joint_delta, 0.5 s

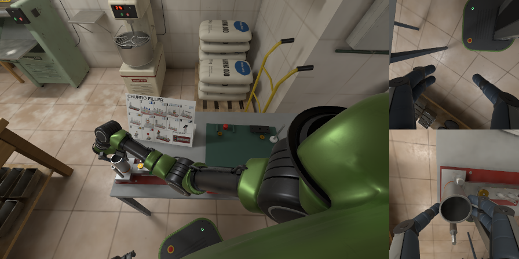R joints -33 33 68 23 -72 141, 589 150 985, -2 -5 -100, -33 -94 6, 47, tips 0 -31 145, 12 33 147, -12 32 147. L joints -5 -51 133 0 -106 0, 139 217 892, 27 -2 -96, -96 7 -27, 70, tips 0 44 145, 12 -43 147, -12 -43 147. Torso joints 735. Base. Head -28 54. Camera 97 -32 1731, 51 -27 -81, -47 -88 0

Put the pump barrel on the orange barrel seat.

R500500499500501500510t500494500i500505500m500505500 L500500500500500500501t500500500i500500500m500500500
